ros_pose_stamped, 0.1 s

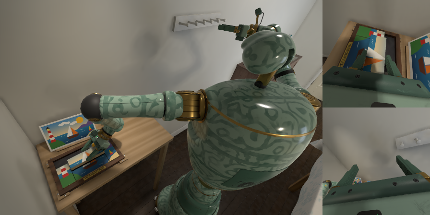R 441 -1 627, 54 84 -7, 82 -55 -16, 110. L 108 664 65, -43 67 -61, 84 55 1, 54. Camera -378 422 827, 73 -16 -66, -11 -99 11
right_pose: {position: {x: 0.4408, y: -0.0012, z: 0.6266}, orientation: {x: -0.668, y: -0.295, z: -0.572, w: 0.373}}
right_gripper: {position: 0.1100}
left_pose: {position: {x: 0.1081, y: 0.6638, z: 0.0647}, orientation: {x: -0.425, y: -0.790, z: -0.214, w: 0.387}}
left_gripper: {position: 0.0537}

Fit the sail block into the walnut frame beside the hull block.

right_pose: {position: {x: 0.4408, y: -0.0013, z: 0.6266}, orientation: {x: -0.668, y: -0.295, z: -0.572, w: 0.373}}
left_pose: {position: {x: 0.1084, y: 0.6640, z: 0.0593}, orientation: {x: -0.425, y: -0.790, z: -0.214, w: 0.387}}
left_gripper: {position: 0.0437}
